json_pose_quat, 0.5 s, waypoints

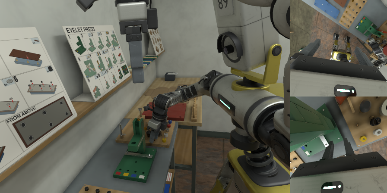R 337 -252 907, 24 -9 -97, -55 -83 -6, 32. L 376 147 1347, 0 0 -100, 0 -100 0, 110. Base. Camera 369 530 1429, -1 -94 -35, -100 4 -8
{"right": {"position": [0.337, -0.252, 0.907], "rotation": [0.008, 0.948, -0.290, 0.131], "gripper": 0.032}, "left": {"position": [0.376, 0.147, 1.347], "rotation": [0.001, 1.000, 0.000, 0.000], "gripper": 0.110}, "base": [0.000, 0.000, 0.000]}

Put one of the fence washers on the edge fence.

{"right": {"position": [0.337, -0.366, 0.900], "rotation": [-0.063, 0.847, -0.524, 0.065]}}
